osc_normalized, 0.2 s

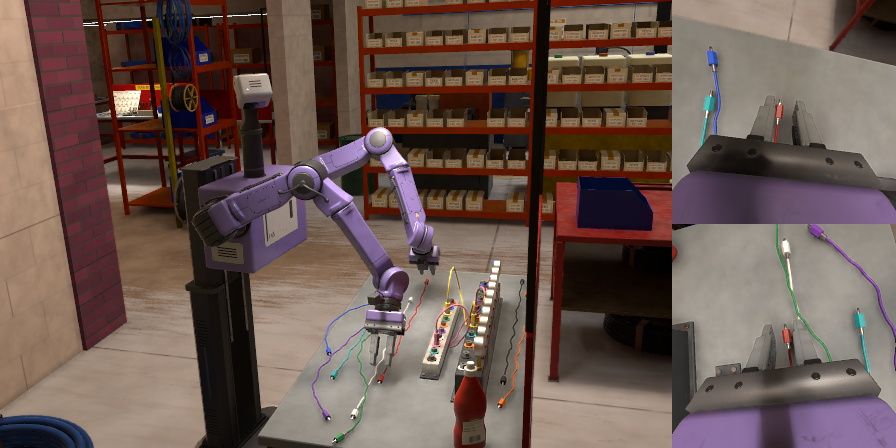R 550 -280 55, 9 -63 -77, -99 -13 0, 27. L 466 366 52, -9 63 -77, 99 14 0, 27. Base. Camera 1113 -1666 859, -42 86 -29, 91 42 -5

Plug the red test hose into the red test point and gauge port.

[0.001, 0.001, -0.003, 0.000, 0.000, 0.000, 0.42, -0.002, -0.001, -0.002, 0.000, 0.000, 0.000, 0.42, 0.000, 0.000, 0.000]
